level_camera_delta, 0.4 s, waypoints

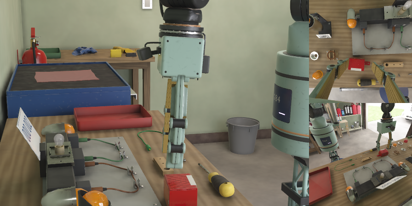R 39 321 912, -6 100 -6, -6 6 100, 96. Camera 434, 0 23 97, 100 0 0

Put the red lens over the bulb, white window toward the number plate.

R530504481506497493500
